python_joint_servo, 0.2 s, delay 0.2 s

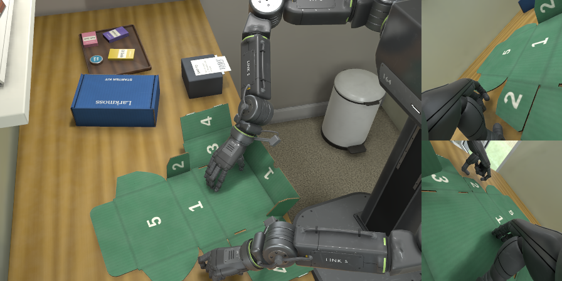R joints 90 29 -118 98 44 -41 72, 555 -53 13, 3 1 -100, 91 42 3, 81, tips 13 -11 102, 17 88 105, 4 90 105, -11 90 102, -24 88 86. L joints 67 38 -83 70 64 -34 15, 669 186 8, 12 -5 -99, -91 40 -13, 28, tips 13 -11 91, 13 -67 91, 5 -37 63, -8 -34 55, -18 -33 50. Torso joints 706. Base. Camera 857 609 958, -24 -63 -74, -94 34 1
right.servo_j([1.571, 0.510, -2.057, 1.705, 0.764, -0.715, 1.258])
right.gripper.move(0.081)
right.move_thumb(0.013, -0.011, 0.102)
right.move_index(0.017, 0.088, 0.105)
right.move_middle(0.004, 0.090, 0.105)
right.move_ring(-0.011, 0.090, 0.102)
right.move_little(-0.024, 0.088, 0.086)
left.servo_j([1.175, 0.655, -1.442, 1.214, 1.125, -0.589, 0.267])
left.gripper.move(0.028)
left.move_thumb(0.013, -0.011, 0.091)
left.move_index(0.013, -0.067, 0.091)
left.move_middle(0.005, -0.037, 0.063)
left.move_ring(-0.008, -0.034, 0.055)
left.move_little(-0.018, -0.033, 0.050)
torso.move(0.706)
base.move(0.000, 0.000, 0.000)

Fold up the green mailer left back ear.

right.servo_j([1.557, 0.494, -2.068, 1.673, 0.788, -0.699, 1.241])
right.move_thumb(0.017, -0.006, 0.103)
right.move_index(0.018, 0.089, 0.104)
right.move_middle(0.003, 0.091, 0.106)
right.move_little(-0.024, 0.088, 0.085)
left.servo_j([1.162, 0.638, -1.443, 1.190, 1.111, -0.577, 0.278])
left.move_thumb(0.013, -0.011, 0.092)
left.move_index(0.013, -0.068, 0.091)
left.move_middle(0.005, -0.037, 0.062)
left.move_ring(-0.008, -0.033, 0.055)
left.move_little(-0.017, -0.033, 0.050)
torso.move(0.705)
